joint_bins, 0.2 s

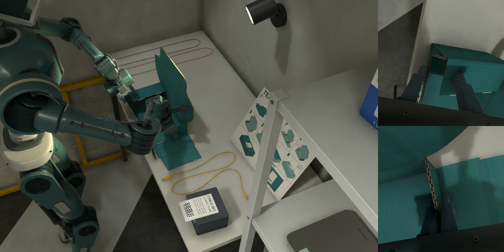R joints 69 28 -105 87 50 -58 73, 506 -115 838, 34 1 -94, 4 -100 0, 3. L joints 47 35 -79 118 31 -91 172, 392 109 898, 37 4 -93, 93 6 37, 44. Torso joints 493. Base. Camera 124 -1141 2072, 27 62 -73, 92 -40 0

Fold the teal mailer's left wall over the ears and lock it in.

128 128 128 130 127 127 130 8 129 121 144 102 172 123 102 87 128 128 128 128
